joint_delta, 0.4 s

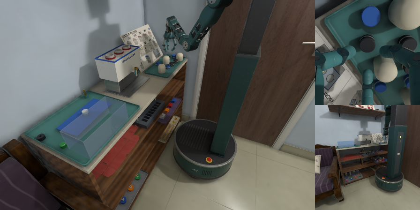R joints 34 28 94 -14 -84 -161, 479 -296 877, 0 1 -100, -57 82 1, 44, tips 0 -31 152, 26 15 152, -26 15 153. Torso joints 655. Base. Camera -75 1032 1362, 36 -71 -61, -90 -44 -2

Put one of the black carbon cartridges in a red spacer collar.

R501496500495508504499t500500500i501501500m500500500 B500500500
